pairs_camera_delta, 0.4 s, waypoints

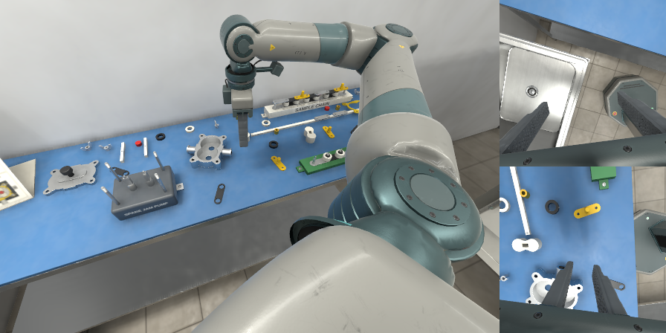R -19 -87 599, 1 65 76, 6 76 -65, 37. L -617 240 90, 0 65 76, 72 -53 45, 128. Base. Head -44 49. Camera 532, 0 -65 -76

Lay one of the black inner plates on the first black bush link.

R: position x=-170 y=-9 z=-28 rotation rx=+0.3 ry=+5.8 rz=+7.3 | L: position x=+0 y=+0 z=-1 rotation rx=+0.1 ry=+0.1 rz=-0.1 | base forward=+0 left=+0 turn_left=+0.0 | head pan=+0.1 tilt=+0.0
